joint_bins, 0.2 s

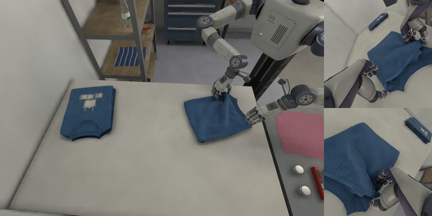R joints 78 10 -94 101 56 -86 106, 462 84 843, -26 16 -95, 95 -16 -28, 57, tips 15 11 124, 21 83 125, 4 83 125, -12 84 122, -28 85 110. L joints 61 86 -74 129 60 -45 32, 454 303 893, 5 -2 -100, -93 36 -5, 57, tips 15 -11 124, 21 -83 126, 4 -83 125, -12 -83 121, -28 -85 109. Torso joints 650. Base. Camera 1064 439 1641, -24 -48 -84, -88 48 -2

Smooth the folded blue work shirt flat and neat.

126 127 127 134 125 125 135 150 128 128 128 128 128 128 128 128 128 128 128 128 128 128 128 128 128 128 128 128 128 128 152 128 128 128 128 128 128 128 128 128 128 128 128 128 128 128 128 128 128 128
